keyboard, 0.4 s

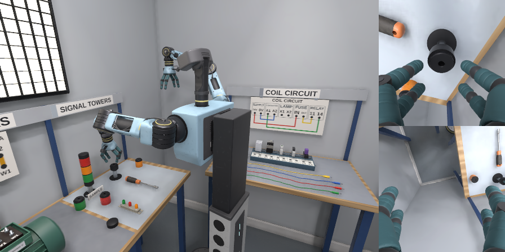R -134 127 1344, 0 100 0, -61 0 -80, 112, tips 19 -66 131, 19 66 131, -19 66 131, -19 -66 131. L -489 541 1087, 2 99 17, -100 0 7, 48, tips 19 32 131, 19 -32 131, -19 -32 131, -19 32 131. Base. Camera 674, -1 29 96, 100 2 0

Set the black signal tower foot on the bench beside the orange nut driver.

L> d2 f36 x1
